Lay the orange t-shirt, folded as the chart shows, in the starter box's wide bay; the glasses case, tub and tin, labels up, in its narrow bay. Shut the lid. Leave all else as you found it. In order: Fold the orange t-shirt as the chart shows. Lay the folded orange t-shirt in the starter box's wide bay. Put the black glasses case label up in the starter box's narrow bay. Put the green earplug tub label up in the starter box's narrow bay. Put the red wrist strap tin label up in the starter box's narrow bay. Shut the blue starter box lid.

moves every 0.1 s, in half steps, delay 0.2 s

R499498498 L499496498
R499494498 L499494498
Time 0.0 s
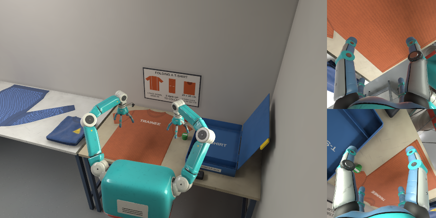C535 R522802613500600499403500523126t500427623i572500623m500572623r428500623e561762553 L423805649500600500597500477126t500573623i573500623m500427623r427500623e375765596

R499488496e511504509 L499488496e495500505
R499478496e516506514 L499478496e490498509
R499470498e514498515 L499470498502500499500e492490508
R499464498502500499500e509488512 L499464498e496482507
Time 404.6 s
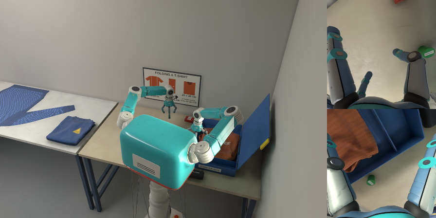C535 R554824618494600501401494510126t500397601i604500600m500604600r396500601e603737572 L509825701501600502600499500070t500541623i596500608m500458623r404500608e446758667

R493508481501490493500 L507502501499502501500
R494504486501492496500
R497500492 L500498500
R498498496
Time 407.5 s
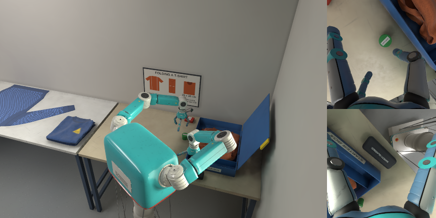C535 R545826565500600500405500531126t500397601i604500600m500604600r396500601e579736512 L533826662500600500595500469070t500541623i596500608m500458623r404500608e463759647

E561526
E543518
hold
hold
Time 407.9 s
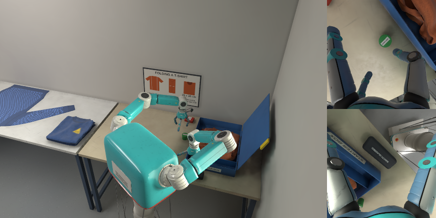C535 R546826565500600500405500531126t500397601i604500600m500604600r396500601e579736512 L533826662500600500595500469070t500541623i596500608m500458623r404500608e463759647

hold
hold
hold
hold
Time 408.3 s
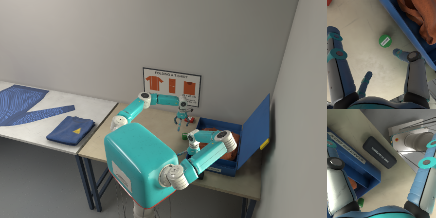C535 R546826565500600500405500531126t500397601i604500600m500604600r396500601e579736512 L533826662500600500595500469070t500541623i596500608m500458623r404500608e463759647

R498500499503500500500
R500504497504500498500
R501510496507500498500
R498514496511498496500
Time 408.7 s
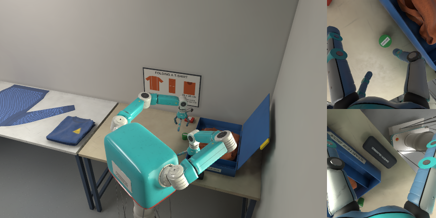C535 R546827565501600501405500531126t500397601i604500600m500604600r396500601e579736512 L533826662500600500595500469070t500541623i596500608m500458623r404500608e463759647

R499518494514498496500
R501524493517498496500
R501528493518498494500
R498528493518500494500
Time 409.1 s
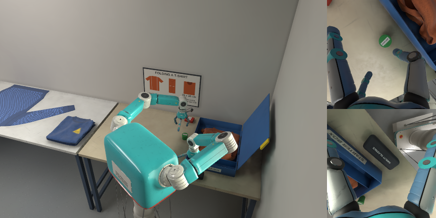C535 R546832564504599511405500530126t500397601i604500600m500604600r396500601e581737510 L533826662500600500595500469070t500541623i596500608m500458623r404500608e463759647

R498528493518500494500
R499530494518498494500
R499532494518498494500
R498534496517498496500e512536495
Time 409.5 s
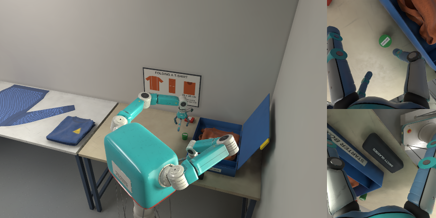C535 R547839564508597525404500530126t500397601i604500600m500604600r396500601e583743509 L533826662500600500595500469070t500541623i596500608m500458623r404500608e463759647

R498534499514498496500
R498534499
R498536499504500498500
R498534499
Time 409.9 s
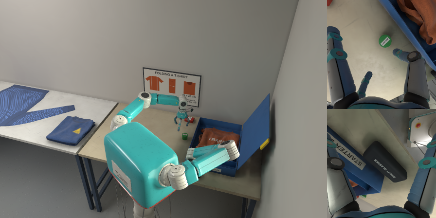C535 R546847564510594534404500529126t500397601i604500600m500604600r396500601e585751509 L533826662500600500595500469070t500541623i596500608m500458623r404500608e463759647

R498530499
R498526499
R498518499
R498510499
